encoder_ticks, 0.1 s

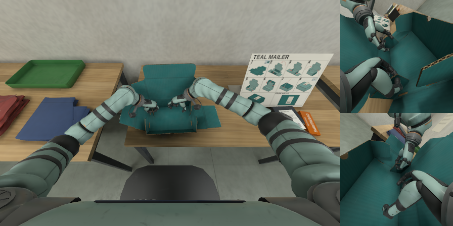R joints 53 36 -52 89 97 -69 -5, 475 -37 69, -9 4 -99, 26 96 1, 39, tips 13 2 101, 13 71 98, 6 36 62. L joints 37 35 -36 96 84 -77 -6, 474 97 43, 2 0 -100, -35 94 0, 0, tips 13 -33 90, 16 -45 91, 6 -38 50. Torso joints 262. Base. Head 0 52. Camera 121 -1 595, 53 0 -85, 0 -100 0
2655,2458,1454,3065,3155,1261,1992,39,13,2,101,13,71,98,6,36,62,2469,2443,1642,3144,3000,1168,1978,0,13,-33,90,16,-45,91,6,-38,50,262,0,0,2048,2047,2636

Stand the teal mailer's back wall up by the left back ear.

2641,2498,1486,3104,3216,1270,2041,37,13,6,96,13,73,95,6,36,63,2466,2439,1644,3126,3009,1174,1964,0,18,-51,78,20,-30,80,6,-37,53,262,0,0,2048,2047,2636
